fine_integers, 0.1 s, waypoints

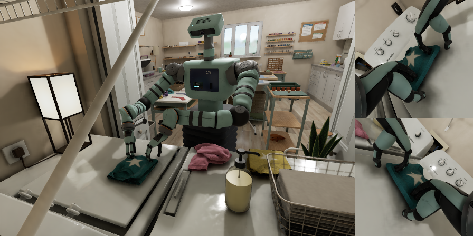R 566 -128 34, 1 9 -100, 80 59 6, 37, tips 13 14 104, 18 64 106, 3 64 105. L 535 -20 34, 6 -8 -100, -99 13 -7, 37, tips 13 -15 104, 18 -64 105, 4 -64 105. Base. Camera 1013 470 470, -76 -55 -35, -57 82 -6
56614,-12818,3406,-13946,-27753,-1347,3740,1263,1433,10404,1821,6441,10578,333,6424,10506,53497,-2016,3436,20599,-23617,1529,3694,1279,-1451,10432,1776,-6402,10513,391,-6409,10471,0,0,0

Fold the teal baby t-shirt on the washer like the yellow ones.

56723,-12811,3177,-13789,-27909,-1329,3634,1277,1409,10406,1726,6443,10528,330,6412,10509,53526,-2023,3106,20599,-23610,1514,3737,1281,-1428,10433,1772,-6490,10536,312,-6411,10573,17,34,-8
